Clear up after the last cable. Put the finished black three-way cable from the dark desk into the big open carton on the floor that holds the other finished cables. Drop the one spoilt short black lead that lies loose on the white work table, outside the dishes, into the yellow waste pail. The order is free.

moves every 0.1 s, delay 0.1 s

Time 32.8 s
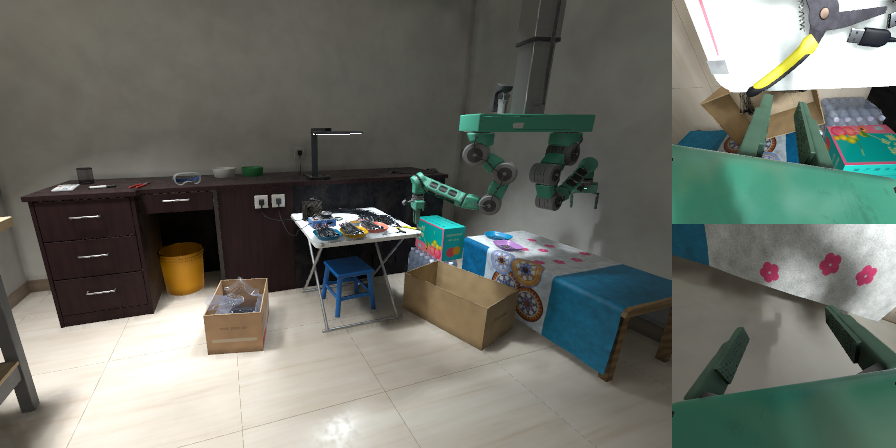C516 R864613721518598509425507565104e778592674 L610634700500600500495500600029e691593654

R515489471501511498500 L464491477500479500500
R514490471500511497500 L463491476500479500500
R513490470500511497500 L460496472499482500500
R512491470500510497500 L457504468499486501500
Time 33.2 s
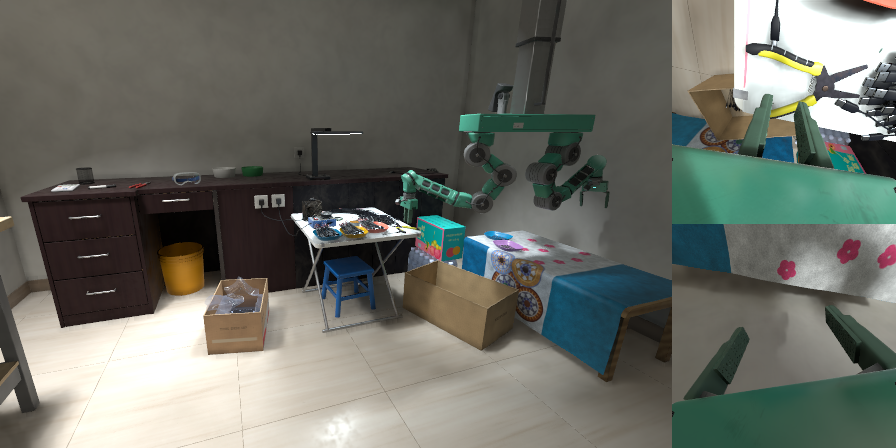C516 R870609709522597508435509576104e778592676 L596630691501600501467500594029e684592661

R510491474501509498500 L461509469499492501500
R508493480501507499500 L470511475
R506495488500505499500 L482508485
L492505494
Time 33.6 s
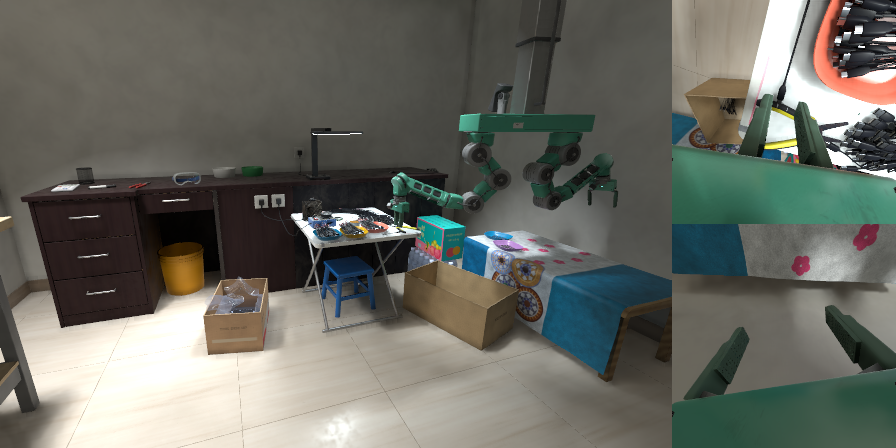C516 R873605700525597507444509583104e778592678 L582633680500600500457500590029e673593665

R501500499
hold
hold
L501506500
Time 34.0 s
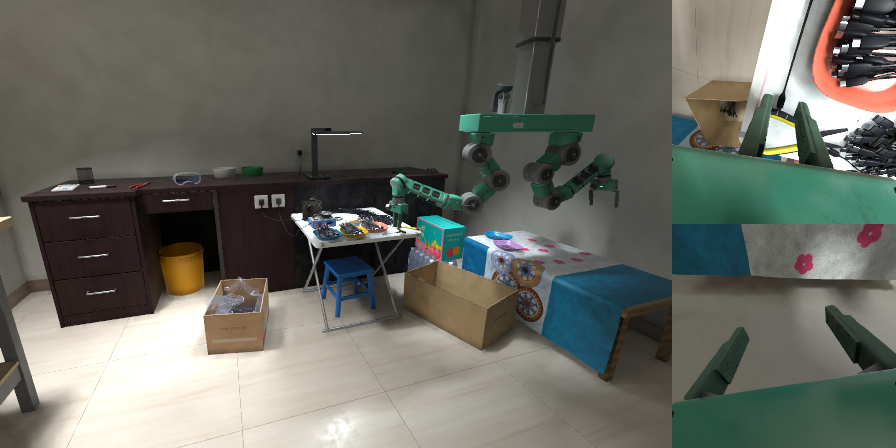C516 R874605699525597506445510583104e778592678 L581634679500600500457500591029e671594665

L501512500
L501516500
L501515500501500500500
L501513499
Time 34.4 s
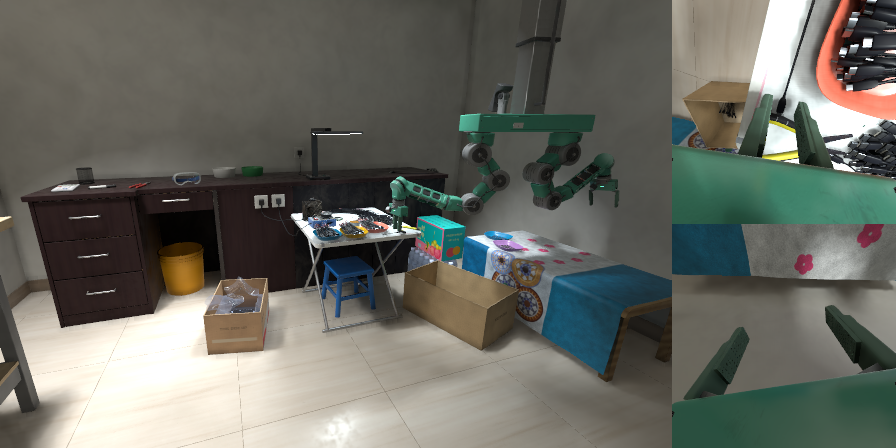C516 R874605699526597505445510583104e778592678 L581638679500600500458500591029e672595665

L500510499500500500483
L500507500
L500504501500500500478
L500502500
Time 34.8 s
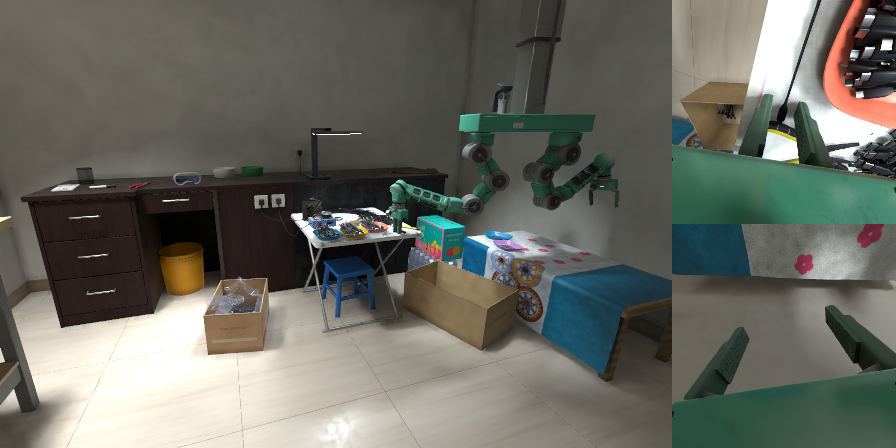C516 R874605699525597505445510583104e778592678 L581642679500600500457500590029e673596665

L500503500
hold
hold
hold
